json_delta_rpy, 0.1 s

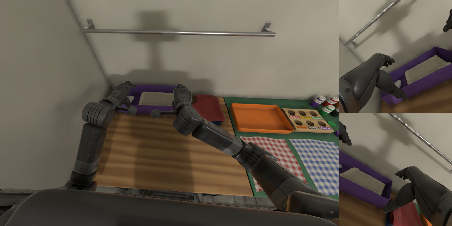R 467 14 998, 51 13 -85, 86 3 51, 96, tips 15 -12 123, 21 106 124, 3 107 125, -12 106 121, -28 104 102. L 468 227 998, 51 -9 -86, -86 -3 -51, 96, tips 15 13 123, 21 -106 124, 4 -106 125, -13 -107 122, -28 -105 102. Base. Head 5 52. Camera 73 8 1417, 60 5 -80, 9 -100 0

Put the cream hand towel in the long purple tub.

{"right": {"position": {"x": -7.8, "y": -2.2, "z": 1.7}, "rotation": {"roll": 0.1, "pitch": -1.0, "yaw": 0.0}}, "left": {"position": {"x": -7.3, "y": -0.8, "z": 1.0}, "rotation": {"roll": 0.1, "pitch": -1.0, "yaw": 0.0}}}
